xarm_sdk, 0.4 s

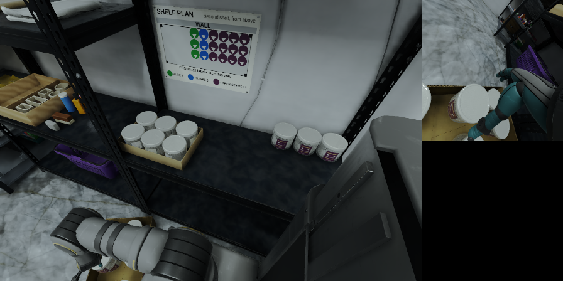R 533 29 225, 0 0 -100, 94 -35 0, 81, tips 13 -24 96, 18 102 96, 3 103 97. Base. Head -69 45. Camera -31 83 1180, 25 -66 -71, -94 -35 0
arm.set_servo_cartesian([533.2, 28.5, 224.8, -180.0, 0.1, 69.8])
arm.set_gripper_position(850)
arm.move_thumb(12.6, -23.8, 95.7)
arm.move_index(17.8, 102.4, 96.1)
arm.move_middle(2.9, 102.5, 97.2)
base.move(0.0, 0.0, 0.0)
head.move(-69.4, 45.0)

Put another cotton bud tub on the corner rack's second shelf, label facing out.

arm.set_servo_cartesian([532.6, 28.4, 167.1, -180.0, 0.1, 69.8])
arm.move_thumb(12.3, -24.0, 95.7)
arm.move_index(17.8, 102.4, 96.0)
arm.move_middle(3.0, 102.7, 97.1)
head.move(-69.3, 45.0)
